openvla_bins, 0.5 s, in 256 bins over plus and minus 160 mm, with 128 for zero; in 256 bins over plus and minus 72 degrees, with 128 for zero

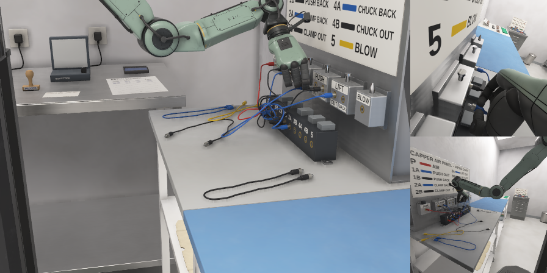R 277 -130 1409, 29 89 36, 4 36 -93, 0, tips 22 43 128, 25 68 130, 8 54 75, -14 51 67. Base. Camera 477, -1 -95 -32

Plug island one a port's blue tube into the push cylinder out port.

130 127 128 128 123 129 1 128 128 128 128 128 128 128 128 128 128 128 128 128 128 128
